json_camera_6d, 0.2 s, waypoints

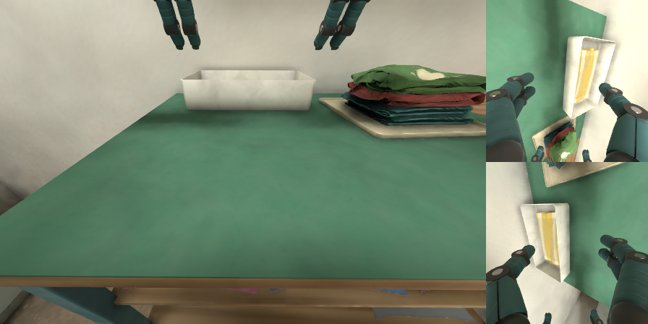R 121 -229 244, 0 33 94, 1 94 -33, 100, tips 0 -59 145, 12 58 146, -12 58 146. L -80 -228 242, 0 34 94, -1 -94 34, 100, tips 0 59 146, 12 -58 147, -12 -58 147. Base. Head 0 36. Camera 150, 0 -81 -58
{"right": {"position": [0.121, -0.229, 0.244], "rotation": [1.000, -0.009, 0.001, 0.009, 0.943, -0.334], "gripper": 0.100, "thumb": [0.000, -0.059, 0.145], "index": [0.012, 0.058, 0.146], "middle": [-0.012, 0.058, 0.146]}, "left": {"position": [-0.080, -0.228, 0.242], "rotation": [-1.000, 0.005, -0.007, -0.007, -0.941, 0.337], "gripper": 0.100, "thumb": [0.000, 0.059, 0.146], "index": [0.012, -0.058, 0.147], "middle": [-0.012, -0.058, 0.147]}, "base": [0.000, 0.000, 0.000], "head": [0.002, 0.621]}

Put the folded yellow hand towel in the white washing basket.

{"right": {"position": [0.121, -0.221, 0.227], "rotation": [1.000, -0.009, 0.001, 0.009, 0.952, -0.305], "gripper": 0.100, "thumb": [0.000, -0.059, 0.145], "index": [0.012, 0.058, 0.146], "middle": [-0.012, 0.058, 0.146]}, "left": {"position": [-0.080, -0.220, 0.225], "rotation": [-1.000, 0.006, -0.007, -0.008, -0.950, 0.313], "gripper": 0.100, "thumb": [0.000, 0.059, 0.146], "index": [0.012, -0.058, 0.147], "middle": [-0.012, -0.058, 0.147]}, "base": [0.000, 0.000, 0.000], "head": [0.003, 0.620]}
